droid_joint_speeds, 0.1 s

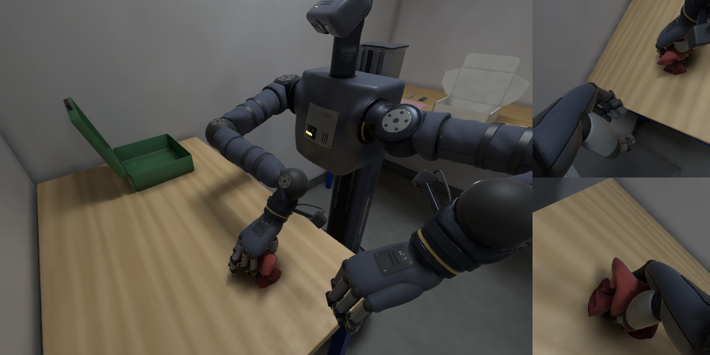R joints 80 -11 -94 87 -137 90 -85, 466 188 16, 2 0 -100, 100 8 2, 15, tips 15 31 124, 21 61 125, 4 61 125, -12 107 121, -28 105 102. L joints 44 101 -37 111 114 -60 -23, 429 421 162, 0 0 -100, -83 56 0, 36, tips 15 -21 124, 21 -72 125, 4 -72 125, -12 -73 122, -27 -75 109. Torso joints 581. Base. Camera 662 525 540, -45 -70 -56, -83 56 -2

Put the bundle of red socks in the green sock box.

[0.20, 0.05, 0.17, 0.13, 0.18, 0.15, -0.05, 0.90, 0.000, 0.000, 0.000, 0.000, 0.000, 0.000, 0.000, 0.000, 0.000, 0.000, 0.000, 0.000, 0.000, 0.000, 0.000, 0.00, 0.01, 0.00, 0.01, 0.01, 0.01, 0.00, 0.62, 0.000, 0.000, 0.000, 0.000, 0.000, 0.000, 0.000, 0.000, 0.000, 0.000, 0.000, 0.000, 0.000, 0.000, 0.000, 0.000, 0.000, 0.000, 0.00]
